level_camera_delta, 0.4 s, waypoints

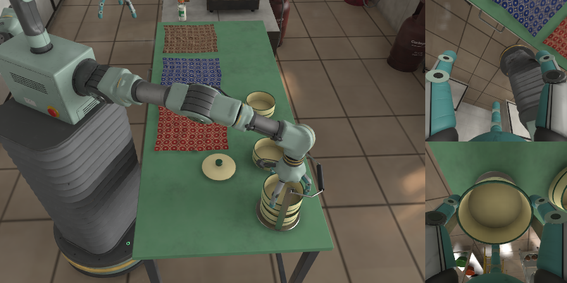R 241 908 619, 0 100 0, 61 0 80, 126, tips 0 -74 147, 61 33 147, -61 33 147. L -404 707 1409, 0 100 0, 90 0 -44, 142, tips 0 82 147, 71 -41 147, -71 -41 147. Base. Camera 1847, 1 74 67, 100 -1 0

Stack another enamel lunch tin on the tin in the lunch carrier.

R504500499500500500485t500518503i476484502m523484502 L500500500500500500500
